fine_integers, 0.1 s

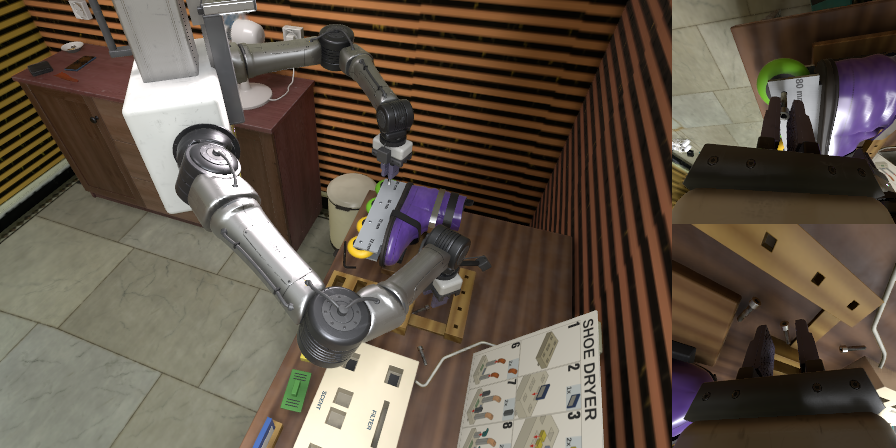R 483 -400 55, 0 0 -100, 13 -99 0, 28. L 486 -42 150, 0 0 -100, 60 -80 0, 12. Base. Camera 150 -894 878, 14 68 -72, 97 -23 -3
48268,-39994,5470,31328,2042,-7,2805,48625,-4242,14966,29808,9875,-60,1182,0,0,0

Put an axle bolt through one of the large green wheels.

48268,-39976,5471,31331,2045,-10,2805,48638,-4248,14405,29808,9875,-42,678,-6,-7,1
